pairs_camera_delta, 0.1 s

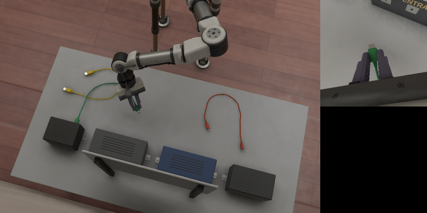R -100 0 1509, 22 75 62, -92 38 -13, 16. Base. Camera 1509, -1 -30 -95

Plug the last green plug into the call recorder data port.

position x=-27 y=+5 z=-3 rotation rx=+0.1 ry=+2.9 rz=+9.1 grip=-16 | base forward=+0 left=+0 turn_left=+0.0
